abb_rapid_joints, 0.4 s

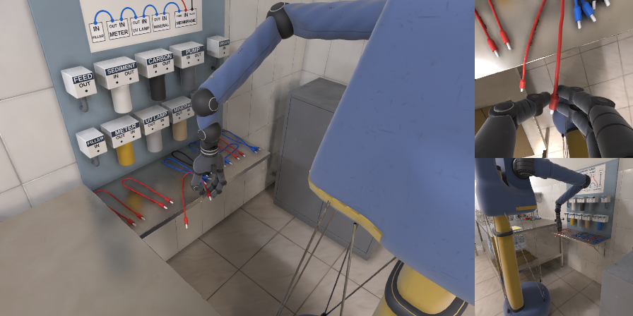R joints 82 7 -118 102 -63 -15 -70, 581 116 856, 3 2 -100, -28 -96 -2, 7, tips 0 -15 176, 15 12 178, -15 15 178. Torso joints 896. Base. Camera -124 678 1644, 58 -58 -57, -69 -73 4
MoveAbsJ [82.1,6.6,-117.6,101.8,-62.7,-15.3,-69.7], vmax, fine, tool0;
g_MoveTo 6.7;
Set_thumb [0.0,-15.4,176.1];
Set_index [15.2,12.5,177.9];
Set_middle [-15.2,15.0,177.9];
Set_torso [896.2];
Set_base [0.0,0.0,0.0];

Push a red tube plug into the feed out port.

MoveAbsJ [85.2,5.4,-107.5,104.0,-70.8,-9.2,-34.2], vmax, fine, tool0;
g_MoveTo 0.0;
Set_thumb [0.0,-0.8,169.3];
Set_index [15.2,1.3,173.2];
Set_middle [-15.2,3.7,173.2];
Set_torso [895.3];
